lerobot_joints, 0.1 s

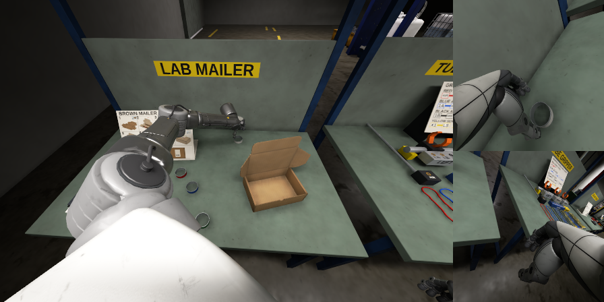R joints 16 77 -53 134 15 -62 82, 487 -348 978, 0 0 -100, 100 -9 0, 50, tips 13 18 134, 25 84 136, 7 84 135, -11 84 131. L joints 47 60 -65 65 58 -34 39, 750 543 925, -1 -1 -100, -98 -17 1, 83, tips 11 -1 134, 25 -101 135, 7 -101 135, -12 -102 131. Torso joints 865. Base. Camera 114 56 1565, 51 48 -72, 69 -73 0
{"right_j1.pos": 15.5, "right_j2.pos": 77.1, "right_j3.pos": -52.8, "right_j4.pos": 134.0, "right_j5.pos": 15.1, "right_j6.pos": -62.3, "right_j7.pos": 81.6, "right_grip.pos": 48, "right_thumb_x.pos": 13.2, "right_thumb_y.pos": 18.0, "right_thumb_z.pos": 134.0, "right_index_x.pos": 25.4, "right_index_y.pos": 83.9, "right_index_z.pos": 135.8, "right_middle_x.pos": 7.0, "right_middle_y.pos": 83.8, "right_middle_z.pos": 135.1, "right_ring_x.pos": -10.9, "right_ring_y.pos": 84.2, "right_ring_z.pos": 131.2, "left_j1.pos": 46.7, "left_j2.pos": 59.9, "left_j3.pos": -65.1, "left_j4.pos": 64.8, "left_j5.pos": 58.2, "left_j6.pos": -34.2, "left_j7.pos": 39.2, "left_grip.pos": 80, "left_thumb_x.pos": 10.5, "left_thumb_y.pos": -1.3, "left_thumb_z.pos": 134.1, "left_index_x.pos": 24.6, "left_index_y.pos": -101.1, "left_index_z.pos": 135.4, "left_middle_x.pos": 6.5, "left_middle_y.pos": -100.7, "left_middle_z.pos": 135.3, "left_ring_x.pos": -11.7, "left_ring_y.pos": -101.6, "left_ring_z.pos": 130.8, "t1.pos": 865.3, "forward.pos": 0.0, "left.pos": 0.0, "turn_left.pos": 0.0}

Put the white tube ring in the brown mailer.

{"right_j1.pos": 15.6, "right_j2.pos": 77.0, "right_j3.pos": -52.8, "right_j4.pos": 133.9, "right_j5.pos": 15.2, "right_j6.pos": -62.3, "right_j7.pos": 81.5, "right_grip.pos": 48, "right_thumb_x.pos": 12.9, "right_thumb_y.pos": 18.3, "right_thumb_z.pos": 134.0, "right_index_x.pos": 25.1, "right_index_y.pos": 83.5, "right_index_z.pos": 135.1, "right_middle_x.pos": 7.0, "right_middle_y.pos": 83.7, "right_middle_z.pos": 135.2, "right_ring_x.pos": -10.9, "right_ring_y.pos": 84.1, "right_ring_z.pos": 131.2, "left_j1.pos": 46.6, "left_j2.pos": 59.6, "left_j3.pos": -65.2, "left_j4.pos": 64.5, "left_j5.pos": 57.9, "left_j6.pos": -34.0, "left_j7.pos": 39.4, "left_grip.pos": 79, "left_thumb_x.pos": 10.1, "left_thumb_y.pos": -1.3, "left_thumb_z.pos": 134.2, "left_index_x.pos": 24.6, "left_index_y.pos": -99.1, "left_index_z.pos": 135.4, "left_middle_x.pos": 6.5, "left_middle_y.pos": -98.7, "left_middle_z.pos": 135.3, "left_ring_x.pos": -11.7, "left_ring_y.pos": -98.6, "left_ring_z.pos": 130.9, "t1.pos": 865.3, "forward.pos": 0.0, "left.pos": 0.1, "turn_left.pos": 0.0}
